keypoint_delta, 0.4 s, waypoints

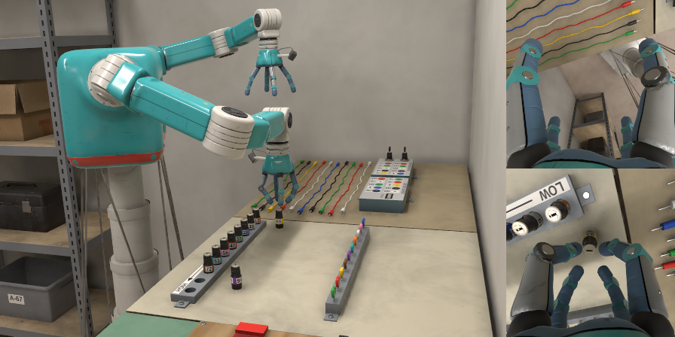R 49 419 1393, -1 100 -1, 100 1 9, 31, tips 0 -22 123, 22 0 123, 0 22 123, -22 0 123. L 47 157 1712, 0 100 0, 13 0 -99, 126, tips 0 73 123, 73 0 123, 0 -73 123, -73 0 123. Base. Camera 498, -1 23 97, 100 5 0

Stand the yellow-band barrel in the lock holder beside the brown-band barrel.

R498551500512500500490500499t500505500i495500500m500495500r505500500 L500500500499501501499501501 B500500499
